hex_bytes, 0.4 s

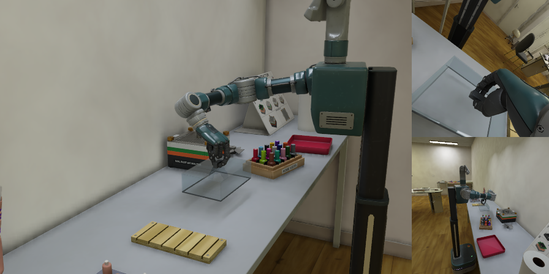R 34 458 1329, 0 100 0, 88 0 -48, 12, tips 15 33 124, 23 60 125, 6 60 125, -10 40 61, -21 40 55. Base. Camera 1488, 0 27 96, 100 2 0

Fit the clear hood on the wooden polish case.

BDB8975E17F47ED894FFC8008008008008008008008008008018067EF7F78057E4800800800
